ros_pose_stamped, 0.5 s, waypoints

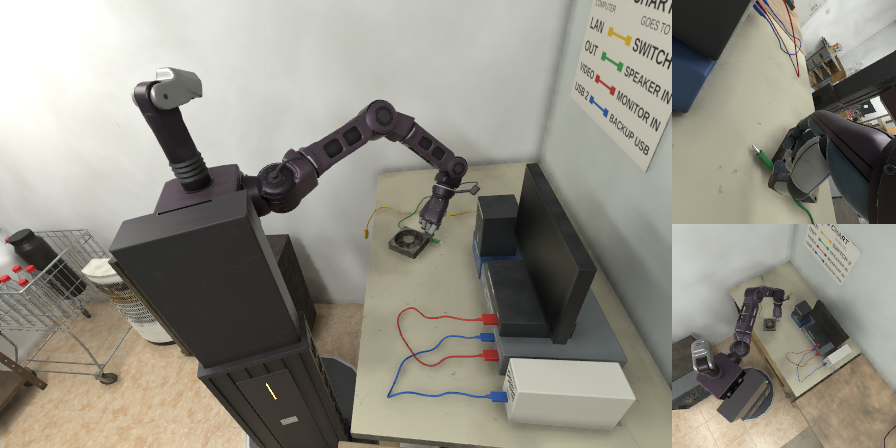R 103 -556 915, 11 11 -99, -68 73 0, 9, tips 14 24 91, 15 55 92, 5 36 62, -8 34 56, -17 33 50. Base. Camera -642 -239 1632, 79 -4 -62, -19 -97 -18
pose: {position: {x: 0.1035, y: -0.5563, z: 0.9152}, orientation: {x: -0.365, y: 0.928, z: 0.029, w: 0.073}}
gripper: {position: 0.0092}
thumb: {thumb_x: 0.0141, thumb_y: 0.0237, thumb_z: 0.0907}
index: {index_x: 0.0145, index_y: 0.0546, index_z: 0.0916}
middle: {middle_x: 0.0054, middle_y: 0.0364, middle_z: 0.0624}
ring: {ring_x: -0.0082, ring_y: 0.0336, ring_z: 0.0560}
little: {little_x: -0.0174, little_y: 0.0326, little_z: 0.0501}
base: {forward: 0.0000, left: 0.0000, turn_left: 0.000}

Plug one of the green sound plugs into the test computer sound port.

pose: {position: {x: 0.1011, y: -0.5568, z: 0.9150}, orientation: {x: -0.361, y: 0.928, z: 0.032, w: 0.081}}
thumb: {thumb_x: 0.0142, thumb_y: 0.0235, thumb_z: 0.0907}
index: {index_x: 0.0143, index_y: 0.0547, index_z: 0.0915}
middle: {middle_x: 0.0054, middle_y: 0.0364, middle_z: 0.0625}
ring: {ring_x: -0.0082, ring_y: 0.0338, ring_z: 0.0555}
little: {little_x: -0.0171, little_y: 0.0326, little_z: 0.0501}
base: {forward: -0.0001, left: 0.0002, turn_left: 0.000}
